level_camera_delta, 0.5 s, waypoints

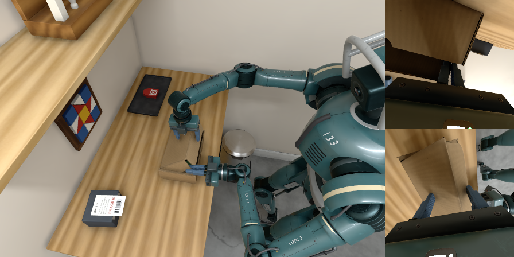R -23 786 558, 13 99 -2, 97 -13 -21, 75. L -18 837 436, -98 12 15, -15 6 -99, 7. Base. Camera 934, 0 79 61, 100 0 0

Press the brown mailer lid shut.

R499500502500499501499 L518498496501501500511 B500500500
